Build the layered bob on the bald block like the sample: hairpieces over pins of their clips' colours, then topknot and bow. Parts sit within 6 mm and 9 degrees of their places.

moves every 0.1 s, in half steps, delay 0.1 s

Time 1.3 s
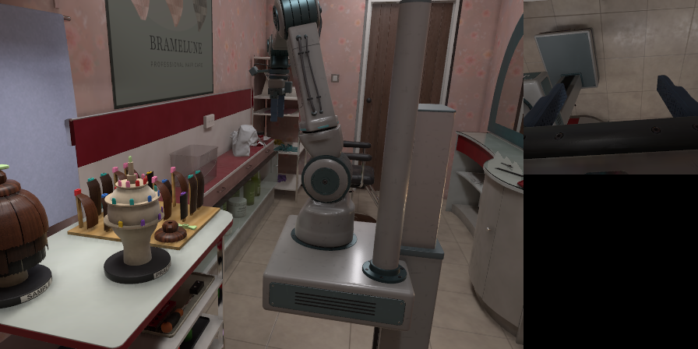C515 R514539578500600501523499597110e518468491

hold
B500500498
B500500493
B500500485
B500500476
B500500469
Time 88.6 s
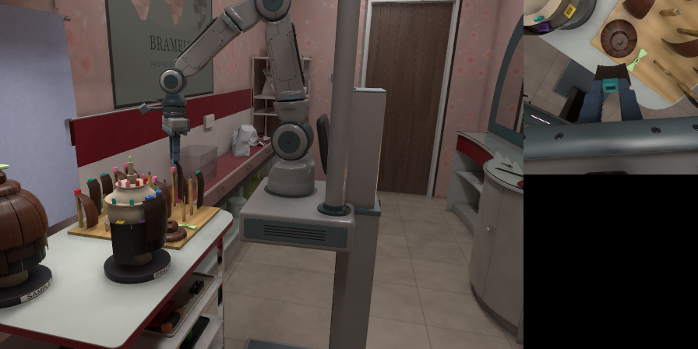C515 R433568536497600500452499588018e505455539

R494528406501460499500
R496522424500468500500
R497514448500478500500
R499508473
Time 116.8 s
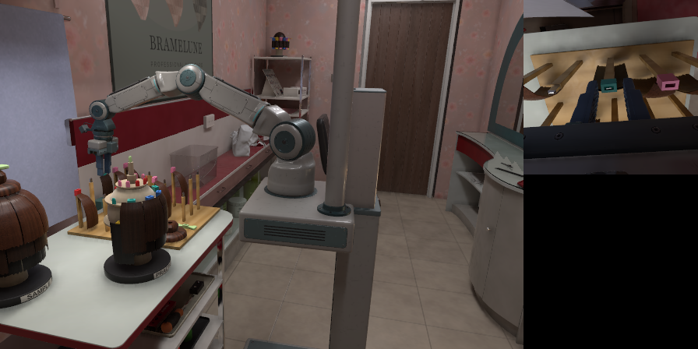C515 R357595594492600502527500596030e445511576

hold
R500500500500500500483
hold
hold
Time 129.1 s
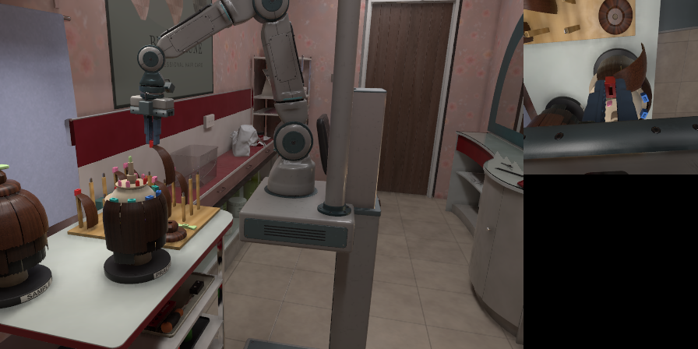C515 R424552521495600502596505474012e505455535

R541522404499500496500
R531532402499500496500
R522538404499500496500
R496540426497500497500
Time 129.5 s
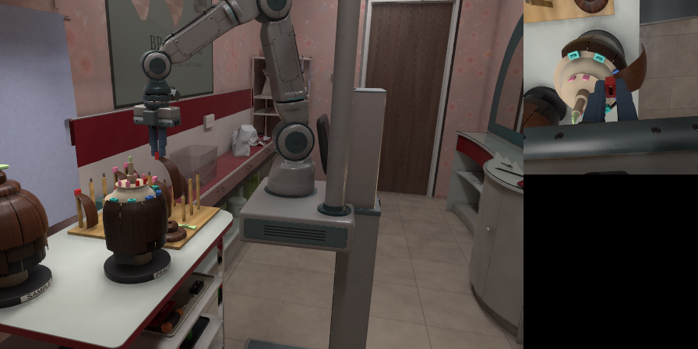C515 R430557504498600501596503474012e503456533

R473536451497500497500
R460526480
R462516500
R476506506
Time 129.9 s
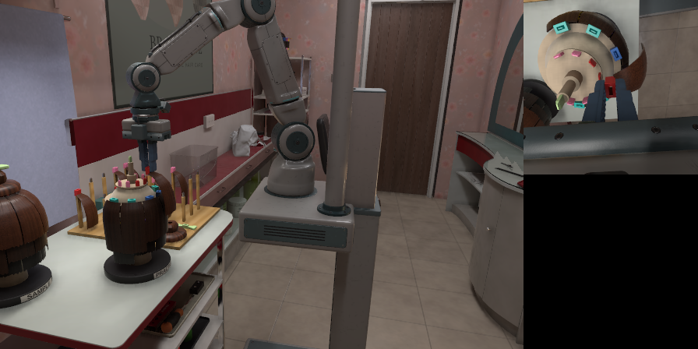C515 R425564495500600500596500474012e493459529

hold
hold
hold
R499502501
R496504501
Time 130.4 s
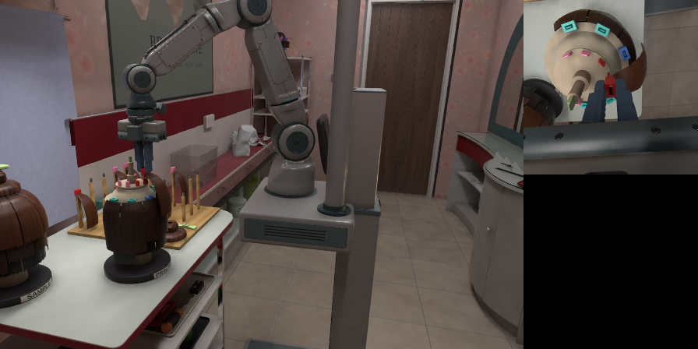C515 R423564496499600500596501473012e490460529

R496508501
R497510500
R500512500
R500512500
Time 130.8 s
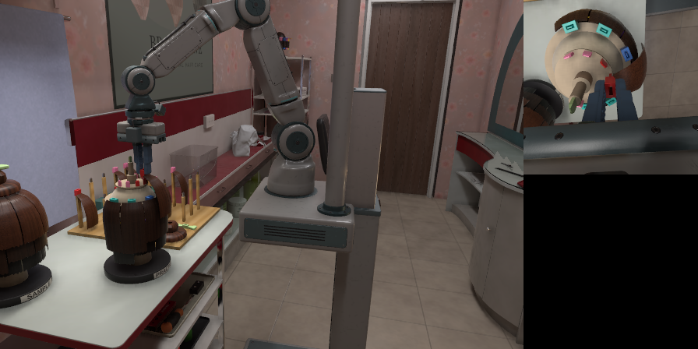C515 R422566496499600500596501473012e489460529

R500514500
R500516500
R500518500
R501516501
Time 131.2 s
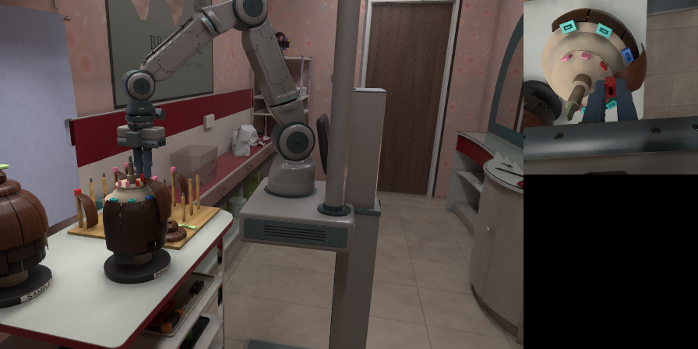C515 R422568496499600500596501474012e487461529

R500510500
hold
hold
R500502500500500500510
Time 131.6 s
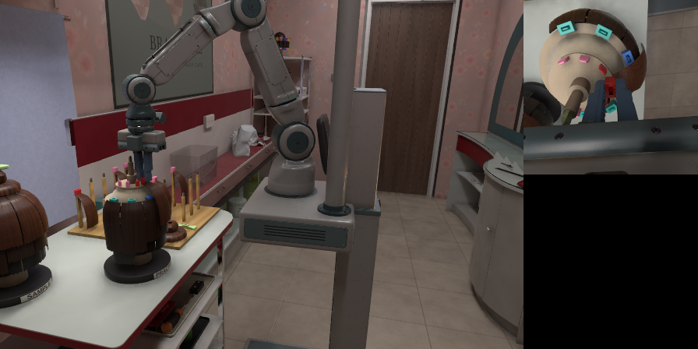C515 R422570496499600500596501474012e486461529

R500502500500500500505
hold
hold
hold
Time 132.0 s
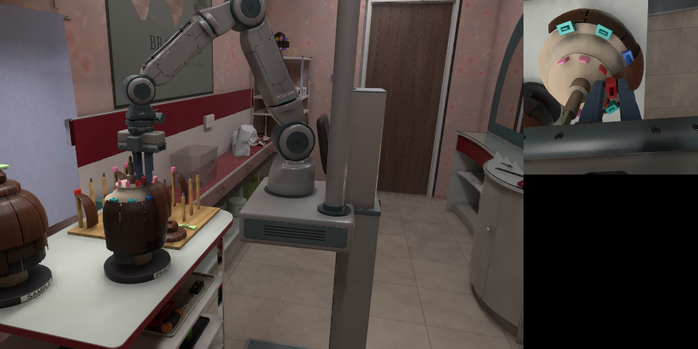C515 R422571496499600500596501474017e486461529

hold
R504478499
R510460505500500500505
R512460536
R506476574501500501500
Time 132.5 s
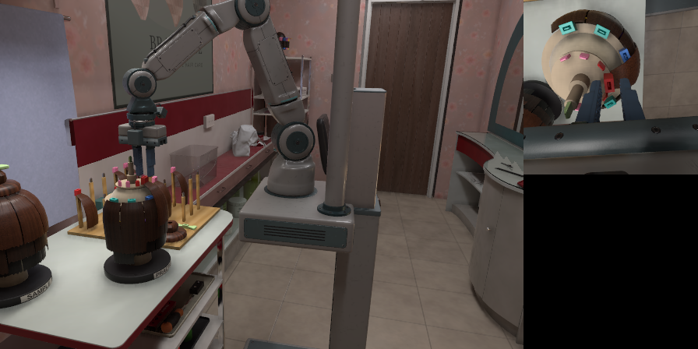C515 R424565498499600500596501474022e491459530

R482492597500502503500
R458504598
R439522590500500503500e460512530
R434536587
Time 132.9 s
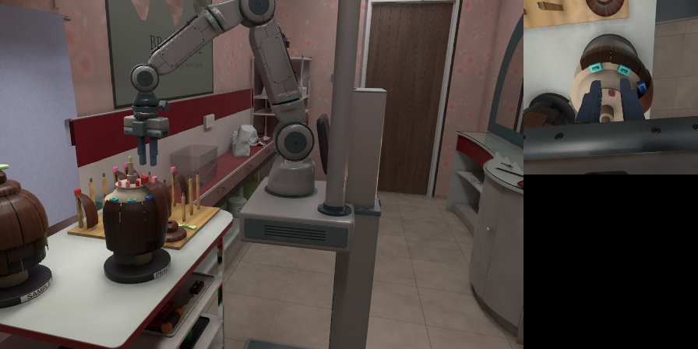C515 R419564515498600500596502473022e493458534

R435544586501500501500
R435546583501500504500
R436546580
R435546583
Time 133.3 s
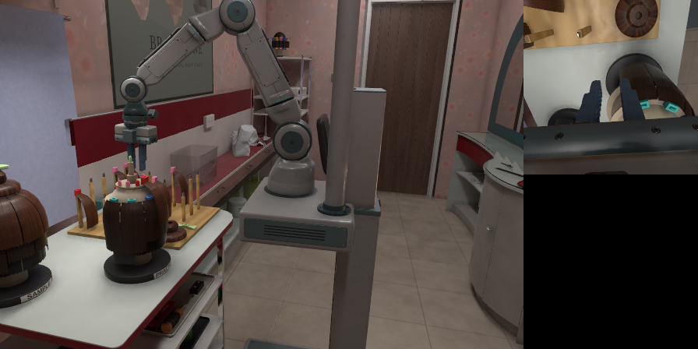C515 R406574533496600501596504473022e481463540

R435544583500500503500
R435546583501500504500
R435544583
R435546583501500504500
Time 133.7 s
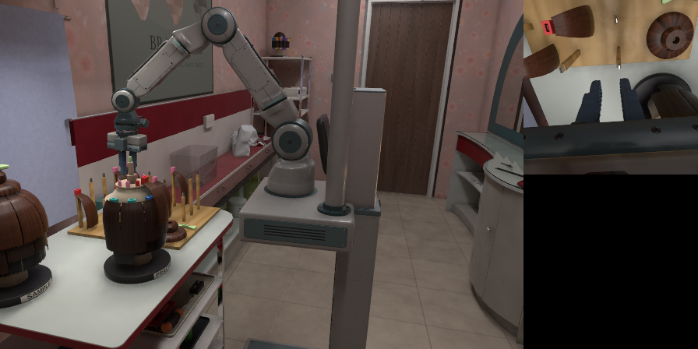C515 R393583550494600502596506473022e469471547

R435546583
R440544579
R450534564e462548539
R465524544501500504500e475534529
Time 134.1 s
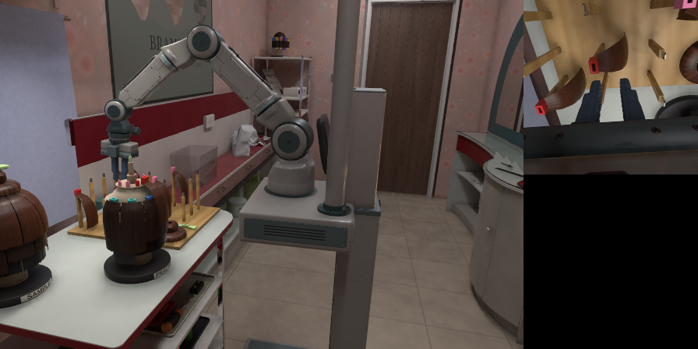C515 R380593568493600502596507473022e456484557

R481512524
R494504508501500501500
hold
hold
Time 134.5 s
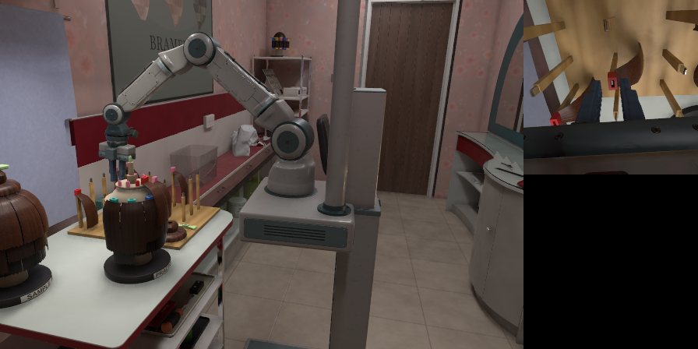C515 R377594571492600503596508474022e454487559

R501518499
R501534499499500499500
R500538500
R497524500
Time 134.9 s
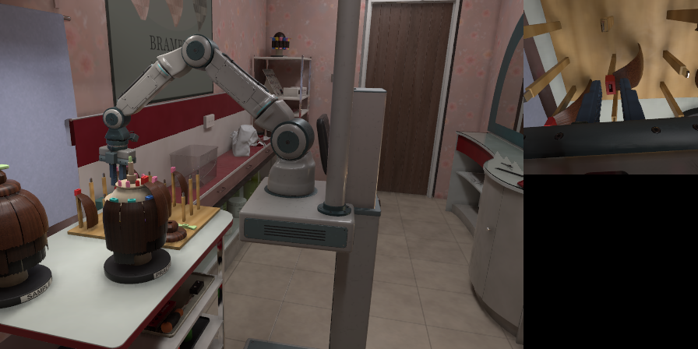C515 R377599571493600502596508474022e453488559

R500510500
hold
hold
R500500500500502500485
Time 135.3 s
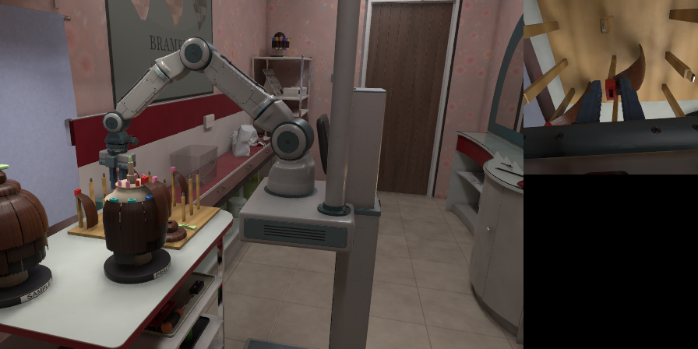C515 R377601571493600502596508474022e451490560

hold
hold
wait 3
R503480500
R506456497500498500500
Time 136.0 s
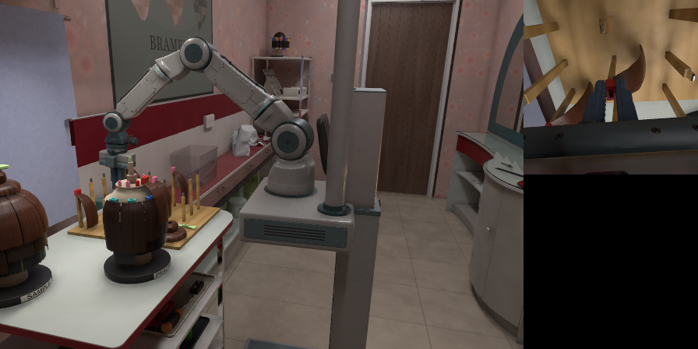C515 R377601571493600502596508473012e452489559

R513422490500496500500
R519402482500492500500
R528392471500488500500
R535396461499482499500
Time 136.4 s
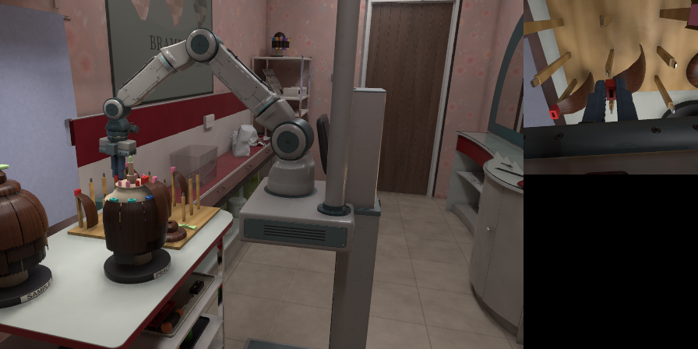C515 R379587569492600502597508475012e458482558

R542406452500476497500
R551422441500472497500e561452480
R561450425500468497500e560456479
R572472416500462497500
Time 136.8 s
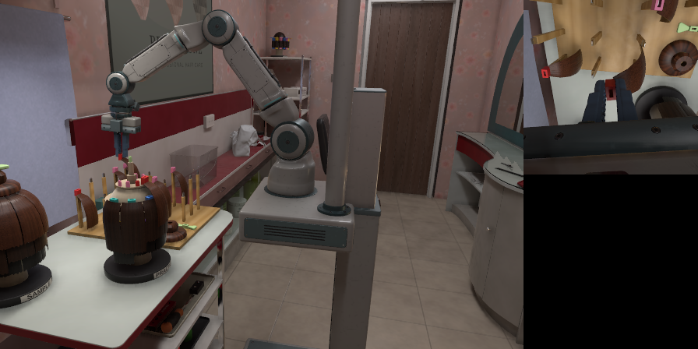C515 R389567557493600501600507493012e474469552

R575488410500460494500
R576490409500460494500
R576492412500464497500
R576490412500470497500
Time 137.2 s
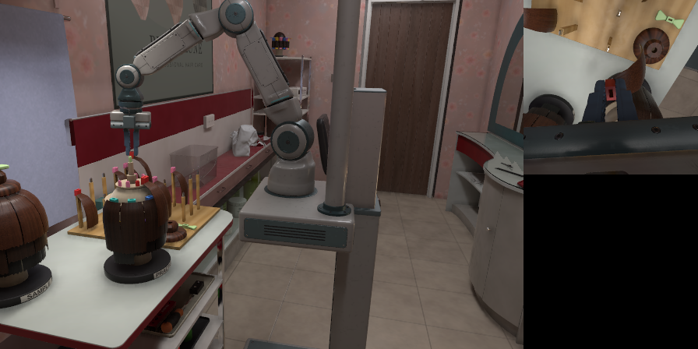C515 R402564541496600500598505518012e482463547

R576490412502478496500
R575490410502486496500
R575492413
R570492414500498497500
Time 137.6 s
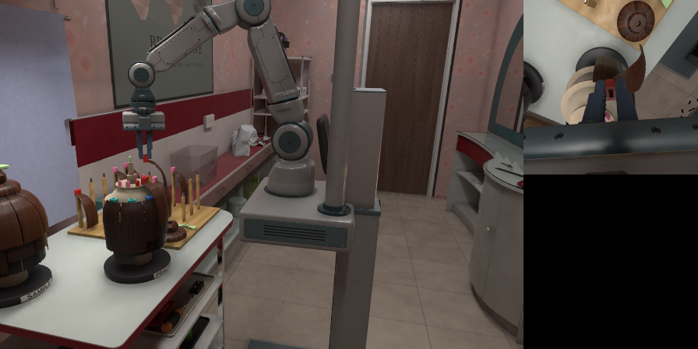C515 R417562523497600500594503534012e492459540

R545498419500500497500
R513506427500500497500
R483512450
R471512472
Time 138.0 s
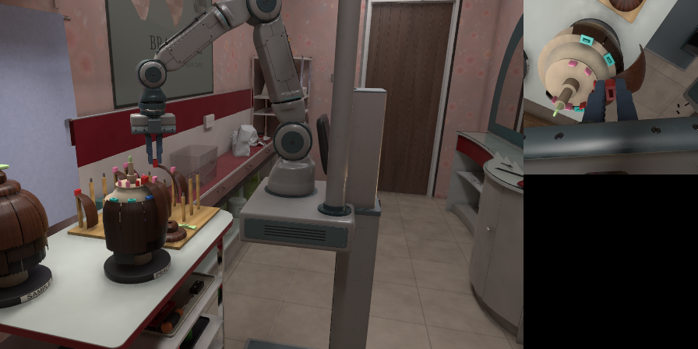C515 R426562506499600500594501535012e496457535

R478506491
R490502498
hold
hold
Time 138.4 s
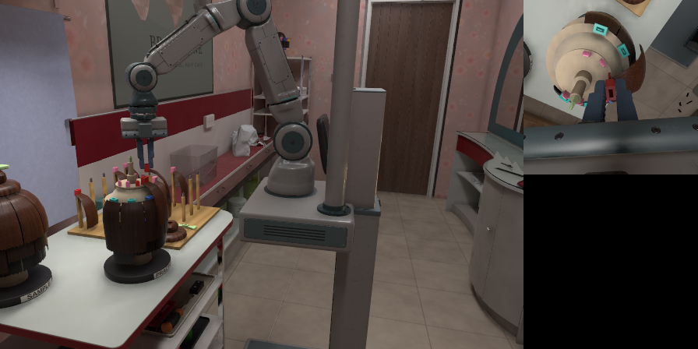C515 R422563502499600500594501535012e490459535

R499504501
R497508500
R497510500
R497510500
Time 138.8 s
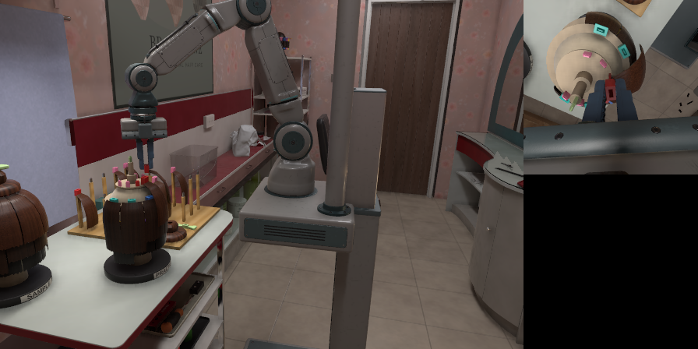C515 R422564502499600500594501535012e490459535

R500512500
R501514501
R500516500
R500516500
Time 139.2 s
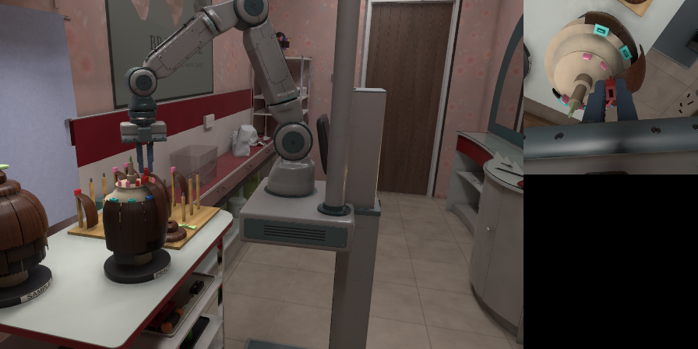C515 R422567502499600500594501535012e488460535

R500516500
R500516500
R500510500
R500504500
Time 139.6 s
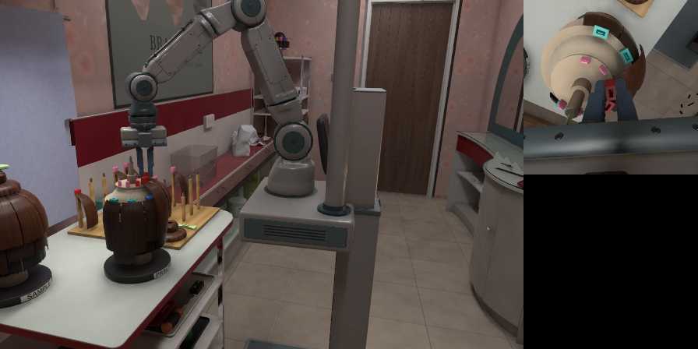C515 R421570502499600500594501535012e486461535

hold
hold
R500500500500500500510
R500500500500500500505
hold
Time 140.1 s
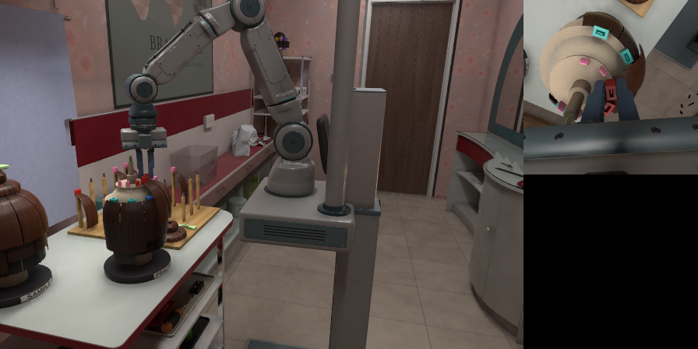C515 R421570502499600500594501535022e486461535

hold
hold
hold
R504480502
R507462510500500500505
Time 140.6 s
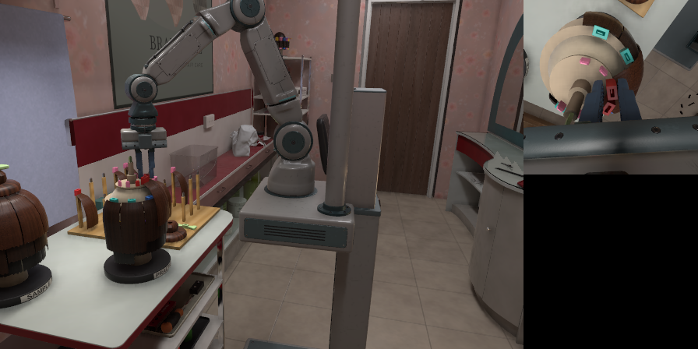C515 R421570502499600500594501535017e486461535

R502460540
R494478575
R482502600499500501500
R476520605498500504500e498502535
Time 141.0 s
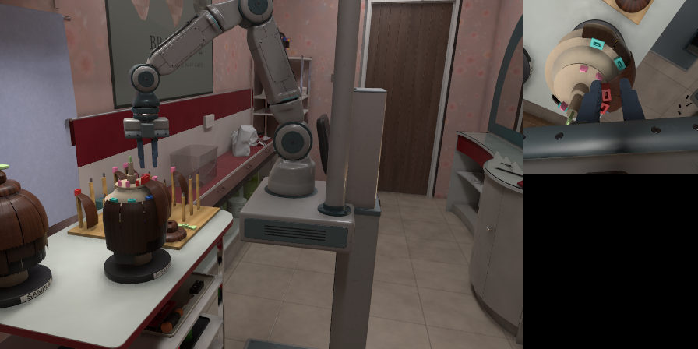C515 R422564510499600500594501535022e492459537

R474532604498504504500
R476536603500512503500
R476538603500520503500
R476538603500528503500
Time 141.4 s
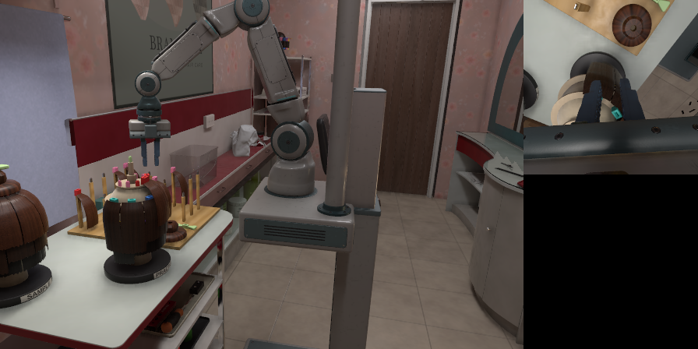C515 R417569531496600499595504532022e490460544

R474538604500534503500
R474538604500536503500
R476540603500538503500
R476540603500540503500
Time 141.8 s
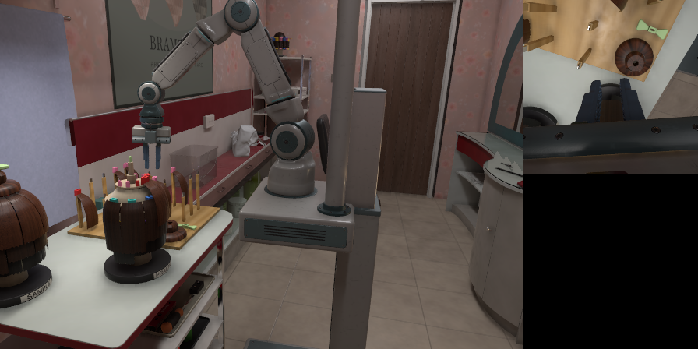C515 R412578555494600500600506507022e482464552

R476540603501538504500
R476536600501536504500
R481530579500530503500
R487520556500522503500
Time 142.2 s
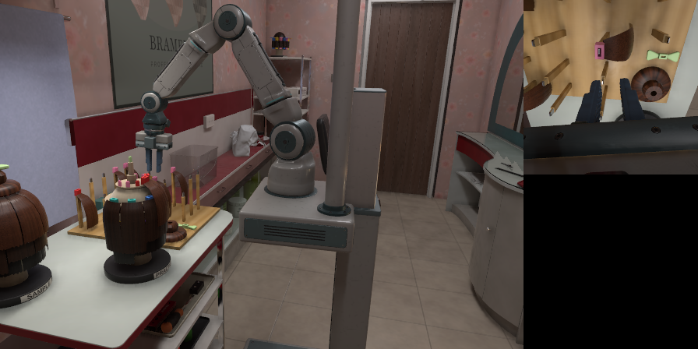C515 R408586576492600502598508480022e475469560

R494510528501512501500
R498502510
hold
hold
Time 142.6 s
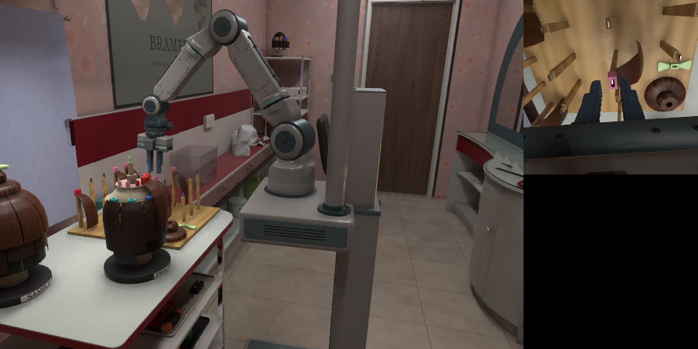C515 R407588581492600502596508473022e474471561

R500520500501498501500
R499536499e484514512
R500538497501498501500
R500524500
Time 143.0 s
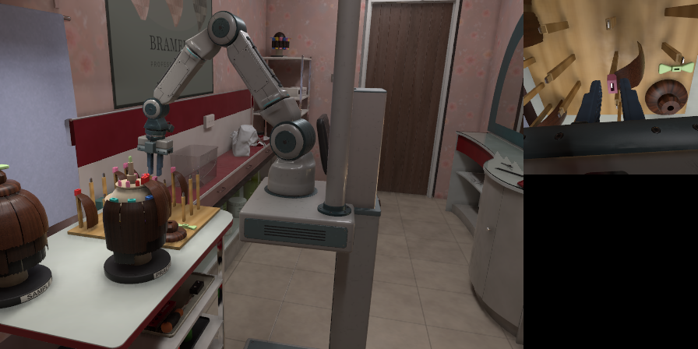C515 R407592581492600503596509474022e472472562

hold
hold
hold
R500500500500500500485
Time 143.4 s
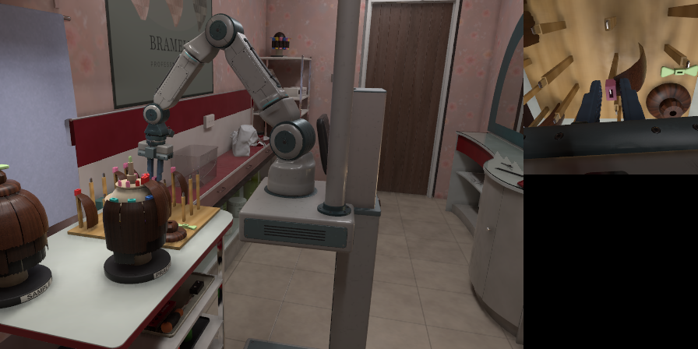C515 R407595581491600503596510474022e471473563

hold
hold
hold
hold
hold
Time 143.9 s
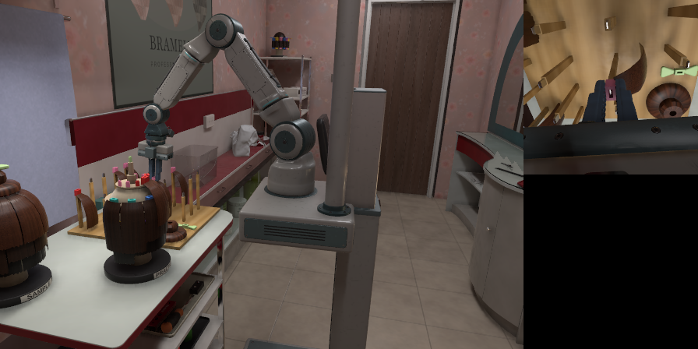C515 R407595581491600503596510474012e471473563

hold
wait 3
R501480499
R504460496500498500500
R510442482500490500500
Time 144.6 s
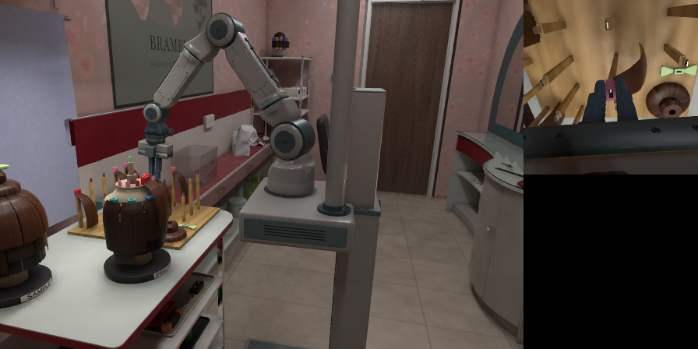C515 R407593581491600503596510474012e472473562

R517438465499482499500
R518448447500472497500
R519464435500464497500
R518474428500462497500
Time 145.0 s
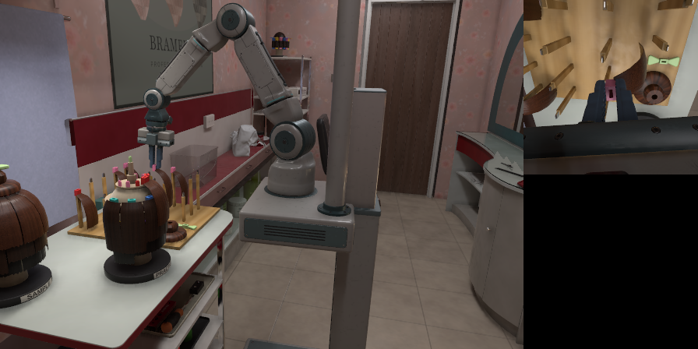C515 R410581571491600502599509492012e481465557

R519474430499462496500
R519474430499460496500
R519474430500460497500
R519476430500462497500
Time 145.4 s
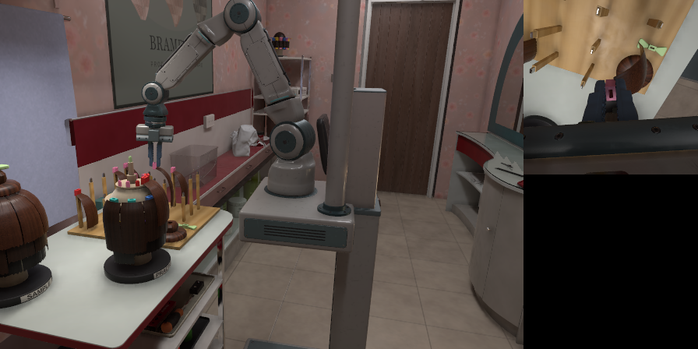C515 R413576558493600500598507517012e485463553

R519474430500462497500
R519474430502460496500
R519474430502460496500
R519474430500462497500
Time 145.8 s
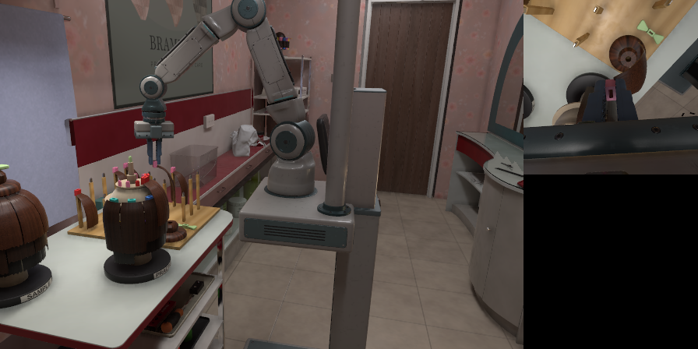C515 R417571544496600499590504543012e489460548

R519474430501462499500
R520474431501462499500
R519476430503460497500
R517476431502462496500
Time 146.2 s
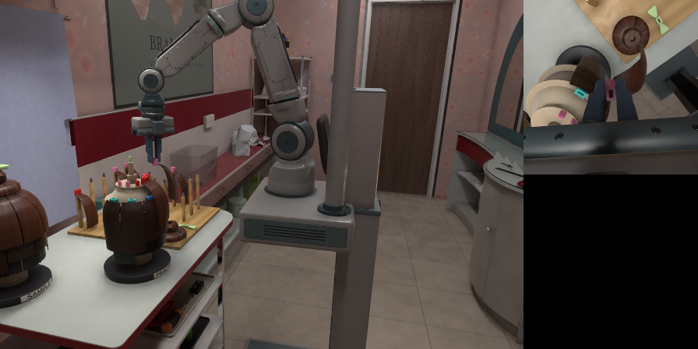C515 R420566529497600499575503566012e493458544

R513478430501462499500
R503486428501470499500e489502494
R491496429501478499500
R479508443
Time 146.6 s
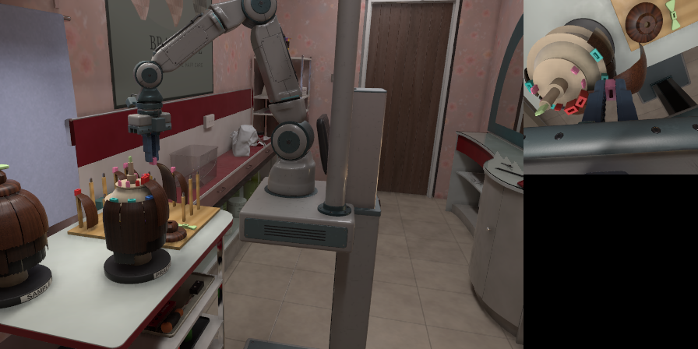C515 R422562514499600501557500582012e494458541

R477510458
R488508478499500501500
hold
hold
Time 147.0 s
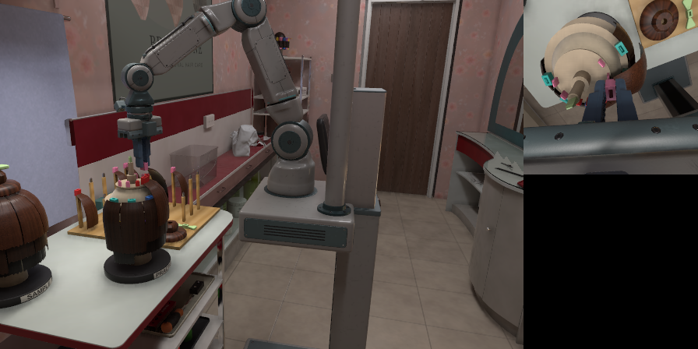C515 R418564507499600500555500584012e487460540

hold
R497502500
R494506500499500499500
R494508500
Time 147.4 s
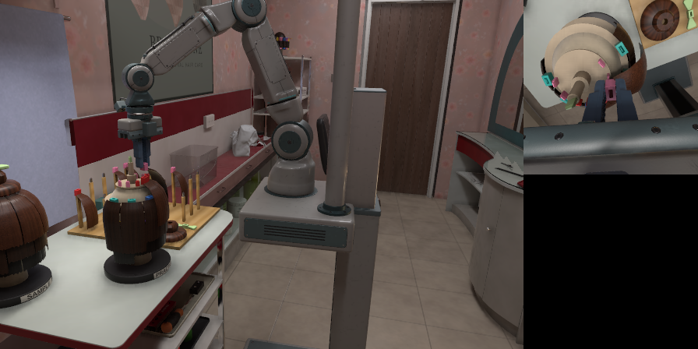C515 R418564507499600500555501584012e487460540

R496510498
R499512499
R501514499
R500514500
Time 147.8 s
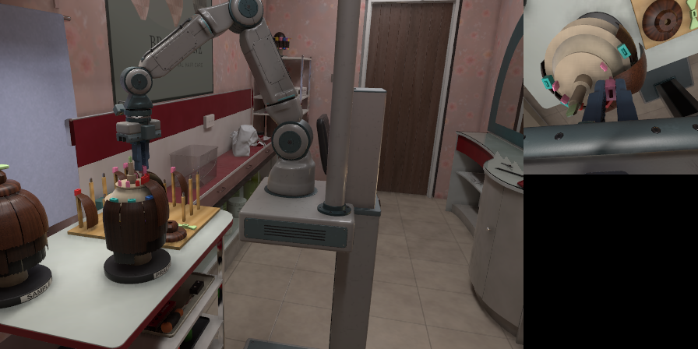C515 R417566507499600500555501584012e485461540

R500516500
R500516500
R500516500
hold
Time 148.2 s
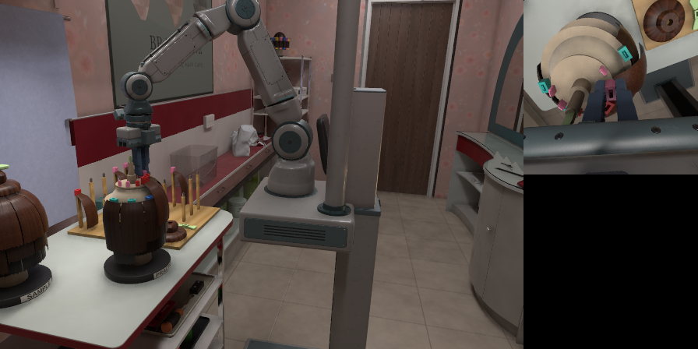C515 R417570507499600500555501584012e483462540

R501504501
hold
hold
R500500500500500500510
R500500500500500500505
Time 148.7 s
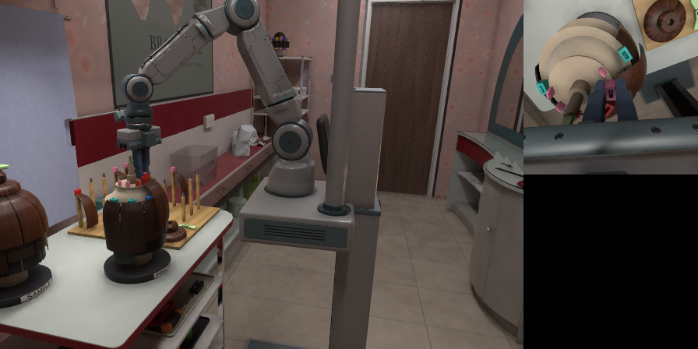C515 R417571507499600499555501584022e483462540

hold
hold
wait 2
R503478506
R505458514500502500505
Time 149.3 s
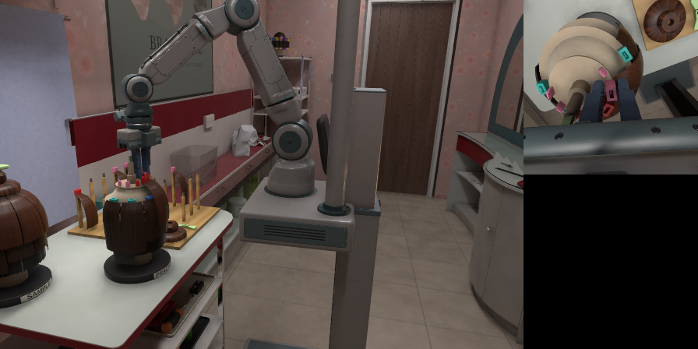C515 R417571507499600500555501584017e483462540

R504460548500514500500
R502482584499526501500
R498506606499534501500
R497518610499538501500
